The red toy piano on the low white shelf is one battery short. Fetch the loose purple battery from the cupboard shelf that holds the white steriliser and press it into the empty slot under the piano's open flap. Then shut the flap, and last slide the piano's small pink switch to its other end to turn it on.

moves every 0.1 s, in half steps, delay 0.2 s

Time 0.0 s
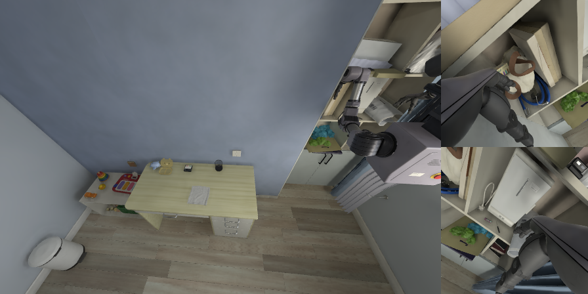C546 R830655488500600500508500600096t515488623i526605624m505606625r484606622l460602603e840569390 L715644523500600500493500400096t515512623i526395624m505394625r484394622l460398603e716660454

hold
L495492504503500501500
L484480508510502503500
L470460516517504504500
L459444521522504506500
L451428524527504509500
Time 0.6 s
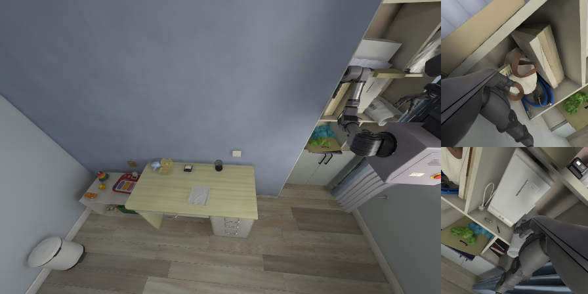C546 R830655488500600500508500600096t515488623i526605624m505606625r484606622l460602603e840569390 L713641525499600504492504400096t515512623i526395624m505394625r484394622l460398603e715660455

L446418521530506510500
L443410520532506511500
L429376522541502512500m500490497
L416346522550496512500m500481495r499493498l499494497
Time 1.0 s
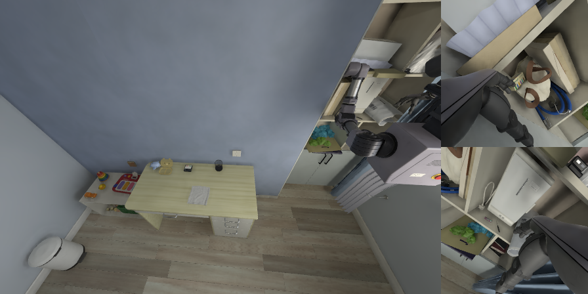C546 R831656486500600500508500600096t515488623i526605624m505606625r484606622l460602603e840570390 L705630528494598520481519404095t515512623i526395624m505409629r485401624l462406607e708655459

L497506510496496500500t500499501i500502501m500474494r499489497l498490495 B500500501
Lm500472493r499485496 B500501502
L496518517491492499500m500472493r499485495l498491496 B499501501
L490518519492492501500m500471493r498484495l498491496
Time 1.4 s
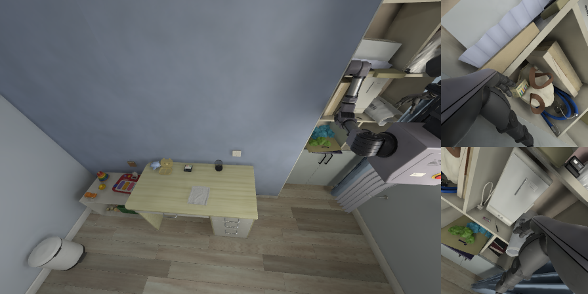C546 R832655488500600500508500600096t515488623i526605624m505606625r484606622l460602603e841569390 L705625528494596527476524406092t515511623i526396625m505412627r485407625l462405606e709655459

Lm500470492r498483494l499494497
Lm500472492r499486495l499495497
L489504522m500471491r499486495l499494496
R498498505 Lm500471491r499487495
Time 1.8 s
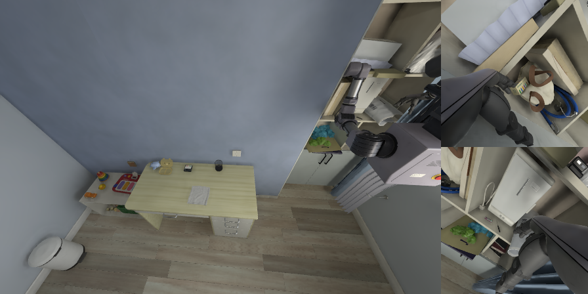C546 R830655487500600500508500600096t515488623i526605624m505606625r484606622l460602603e840570390 L704627527492596527477525406096t515511623i526396625m505402626r484397622l460399604e709657457

Lm500472490r499487495
Lm500471490l499496497
hold
Lm500471489l499497498
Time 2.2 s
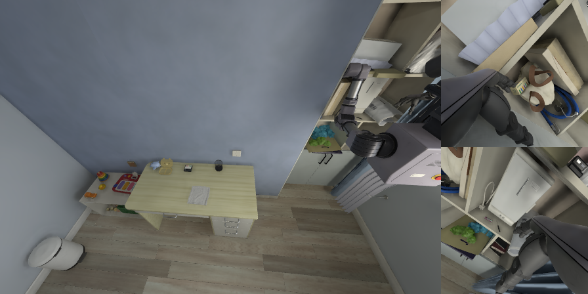C546 R831656486500600500508500600096t515488623i526605624m505606625r484606622l460602603e840570390 L704628527493596528477525406096t515511623i526396625m505399626r484396621l460398603e710658457

L497502525r499489496
L504510520487498499500t500502500i500498500m500469488r499486495l499496498
L514524514485500500500
L527540509482506498500m500471488
L545554504480514497500r499494498l500499499
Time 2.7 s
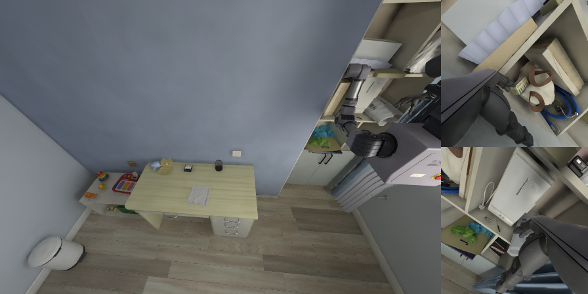C546 R830656487500600500508500600096t515488623i526605624m505606625r484606622l460602603e840570390 L704629526492596528478525406096t515512623i526396625m505390625r483388619l459394601e711659457

L565564500476526494500m500486491r501507503l501503502
L572568491477532492500m500504501r501511505
L577572482480540487500m500517507r501510504
L584568479482544481500m500519508l500502501
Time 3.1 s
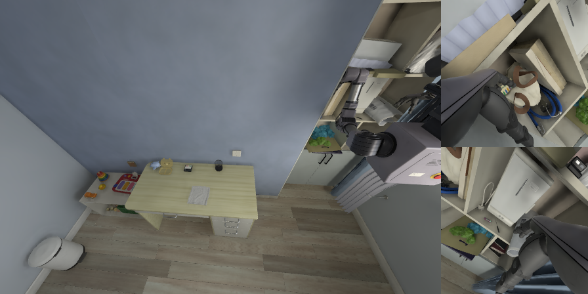C546 R831655487500600500508500600096t515488623i526605624m505606625r484606622l460602603e840570390 L716642526500598518465516408096t515513623i526396625m505370615r483388620l460396602e714665454

L585560475485546478500m500516506r500502501
L583554469488546475500m500510504
L576542463490546474500
L574534458491546471500l500501501
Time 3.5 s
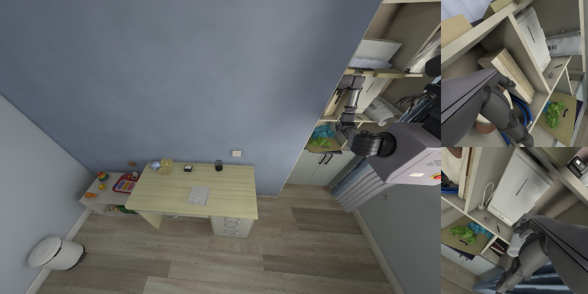C546 R831655487500600500508500600096t515488623i526605624m505606625r484606622l460602603e840570390 L734655520517598504439514422096t515512623i526396625m505391624r484393622l460398603e715672450

L567524452493544471500
L562518445495544470500l500500501
L556506441496542469500
L548496436499542466500
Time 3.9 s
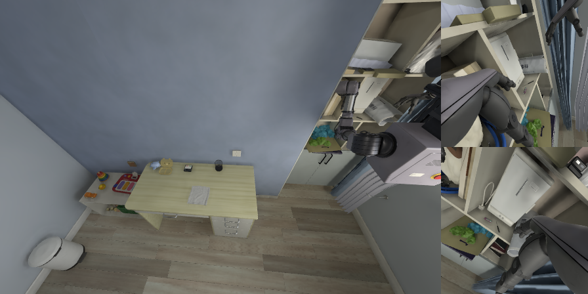C546 R831655487500600500508500600096t515488623i526605624m505606625r484606622l460602603e840570390 L747660511533594492423522441096t515512623i526396625m505393625r484393622l460398603e715677447

L541484430503542464500
L531474425506540465500
L521462418509538464500
L511454414513536463500
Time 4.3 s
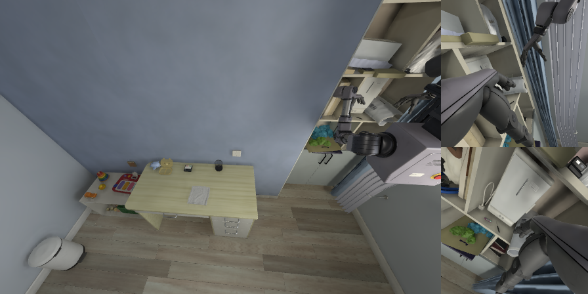C546 R831655487500600500508500600096t515488623i526605624m505606625r484606622l460602603e840570390 L758657496551584480416544469096t515512623i526396625m505393625r484393622l461399604e714685443

L500450408518534463500
L491448402520532464500
L482448395522532463500
L474452392523530465500
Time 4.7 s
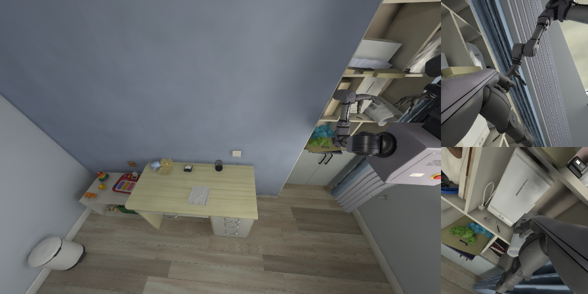C546 R831655487500600500508500600096t515488623i526605624m505606625r484606622l460602603e840570389 L760647477565572476425566496096t515512623i526396625m505393625r484393622l461399604e713691439

L467460388522524470500
L462474393519520473500
L457492403513512478500
L458512426504504483500
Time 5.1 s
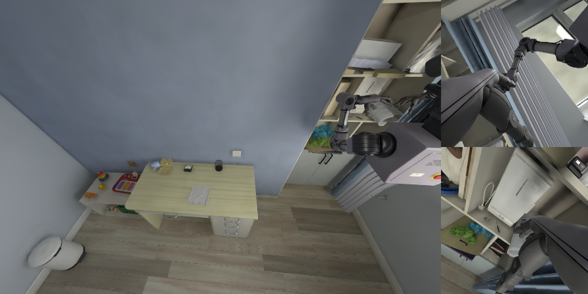C546 R831655487500600500508500600096t515488623i526605624m505606625r484606622l460602603e840570389 L754638454575561474442579520096t515512623i526396625m505393625r484393622l461399604e709698434

L464526458496496491500
L475528486491492495500
L487518499493494498500
hold
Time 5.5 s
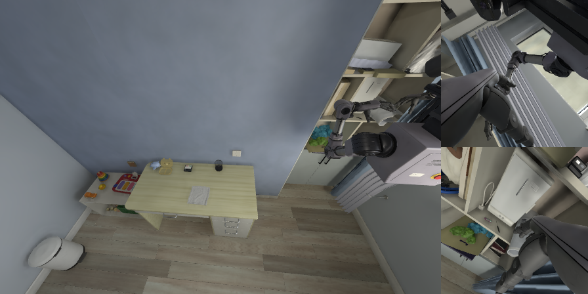C546 R831655487500600500508500600096t515488623i526605624m505606625r484606622l460602603e840570389 L747642445580555476448584519096t515512623i526396625m505393625r484393622l461399604e698708426

hold
hold
hold
hold
hold
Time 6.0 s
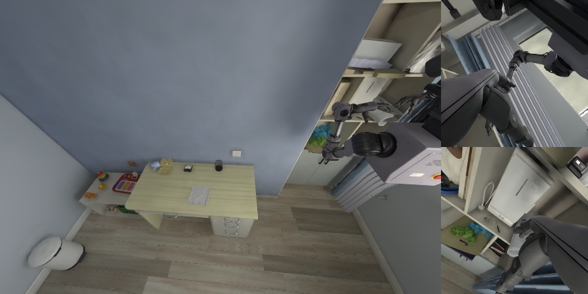C546 R831655487500600500508500600096t515488623i526605624m505606625r484606622l460602603e840570389 L747643445580555475448584517096t515512623i526396625m505393625r484393622l461399604e697708425

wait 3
B500501500
B498508503
B495522507
B490538512
B487549516
B485555519
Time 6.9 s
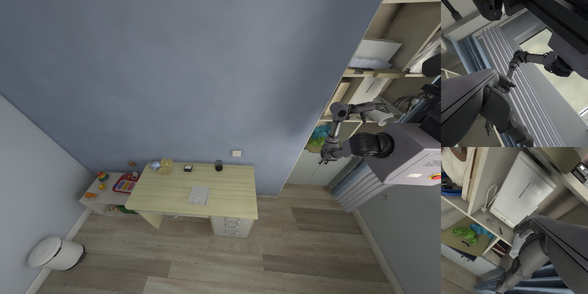C546 R824655487500600500507500600096t515488623i526605624m505606625r484606622l460602603e836570390 L740643444580554476448584517096t515512623i526396625m505393625r484393622l461399604e693708424

B485556519
B486550517
B489541514
B493526509
